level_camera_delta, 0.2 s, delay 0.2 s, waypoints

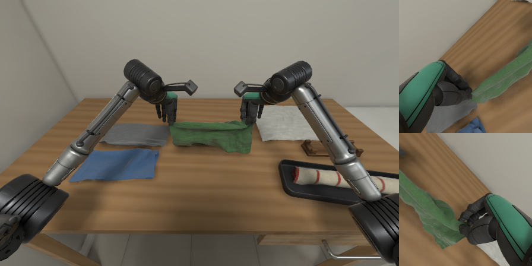R 163 329 443, 0 100 2, -17 -2 98, 0, tips 16 43 122, 23 54 125, 4 52 124, -13 49 122, -28 51 109. L -95 330 449, -1 100 2, -13 2 -99, 0, tips 13 -43 125, 19 -53 126, 4 -49 126, -13 -47 122, -28 -49 109. Base. Head 0 35. Camera 1337, 0 65 76, 100 0 0

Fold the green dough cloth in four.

R500510493505500500500t502519491i497486494m500495498r500501500l500500500 L500510491504500500501t504472488i500518493m501508496r500500500l500500500 B500500500 E500500
